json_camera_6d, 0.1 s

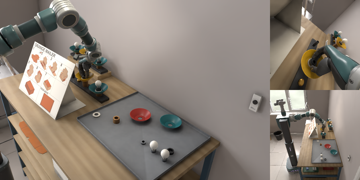R -300 -87 1469, -4 86 51, -63 -42 66, 24, tips 13 27 124, 24 66 125, 6 66 124, -10 43 56, -22 42 51. Base. Camera 787, 3 -86 -52
{"arm": {"position": [-0.300, -0.087, 1.469], "rotation": [-0.779, 0.296, -0.552, -0.625, -0.423, 0.656], "gripper": 0.024, "thumb": [0.013, 0.027, 0.124], "index": [0.024, 0.066, 0.125], "middle": [0.006, 0.066, 0.124], "ring": [-0.010, 0.043, 0.056], "little": [-0.022, 0.042, 0.051]}, "base": [0.000, 0.000, 0.000]}

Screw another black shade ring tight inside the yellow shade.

{"arm": {"position": [-0.299, -0.088, 1.470], "rotation": [-0.787, 0.289, -0.545, -0.615, -0.426, 0.663], "gripper": 0.026, "thumb": [0.015, 0.026, 0.124], "index": [0.024, 0.067, 0.125], "middle": [0.006, 0.067, 0.124], "ring": [-0.010, 0.042, 0.056], "little": [-0.021, 0.041, 0.051]}, "base": [0.000, 0.000, 0.000]}
